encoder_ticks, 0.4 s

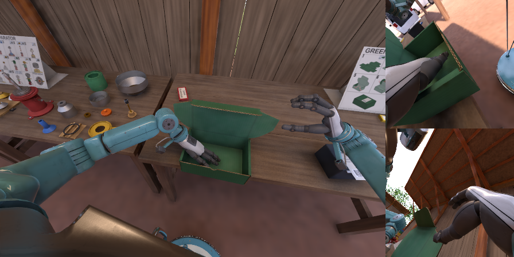R joints 57 31 -47 52 -10 87 77, 535 -141 1025, -3 98 -17, -3 17 98, 78, tips 15 0 125, 21 93 126, 4 93 125. L joints 40 37 -49 101 68 -70 -33, 424 127 780, -9 6 -99, -22 97 8, 30, tips 56 -104 74, 27 -144 97, 4 -153 102. Torso joints 283. Base. Head 20 50. Camera 149 25 1334, 61 22 -76, 34 -94 0
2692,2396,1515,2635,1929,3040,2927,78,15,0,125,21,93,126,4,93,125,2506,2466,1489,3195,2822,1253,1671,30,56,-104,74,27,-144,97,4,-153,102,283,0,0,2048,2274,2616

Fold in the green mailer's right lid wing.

2582,2508,1491,2832,2005,2761,3140,78,15,0,125,21,94,125,4,93,125,2520,2452,1466,3174,2792,1219,1696,15,56,-104,74,27,-143,97,0,-128,122,282,0,0,2048,2273,2616
